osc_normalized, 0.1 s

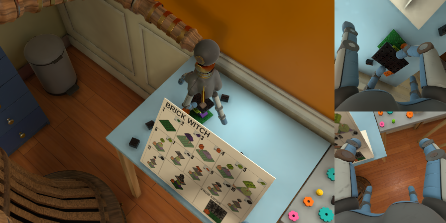R 646 -417 236, 49 9 -87, -36 -89 -29, 195, tips 0 -110 179, 109 0 179, 0 109 179, -109 0 179. L 722 188 93, 1 0 -100, -89 -46 -1, 49, tips 0 35 165, 124 0 174, 0 -33 164, -117 0 177. Base. Camera 460 -470 1198, 10 50 -86, 97 -22 -2

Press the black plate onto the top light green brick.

[0.000, 0.000, 0.000, 0.000, 0.000, 0.000, -1.00, 0.000, 0.000, 0.000, 0.000, 0.000, 0.000, 0.000, 0.000, 0.000, 0.000, 0.000, 0.000, 0.000, 0.000, 0.000, 0.000, 0.000, 0.000, 0.66, 0.000, 0.000, 0.000, 0.000, 0.000, 0.000, 0.000, 0.000, 0.000, 0.000, 0.000, 0.000, 0.000, 0.000, 0.000]
